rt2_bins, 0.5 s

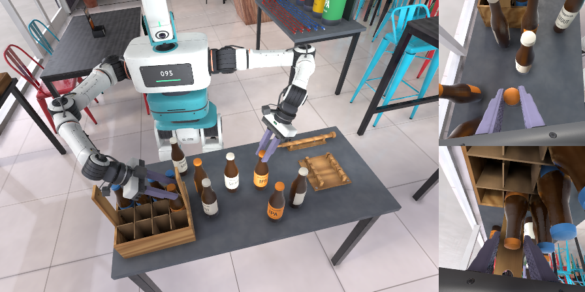R 549 30 218, -14 70 -70, -98 -19 0, 48. L 408 356 208, 18 -38 -91, -90 -44 1, 29. Base. Camera 1031 239 936, -68 -5 -73, 1 100 -7

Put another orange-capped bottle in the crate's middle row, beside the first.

0 128 93 167 128 128 128 159 149 113 190 129 127 135 255 128 128 128
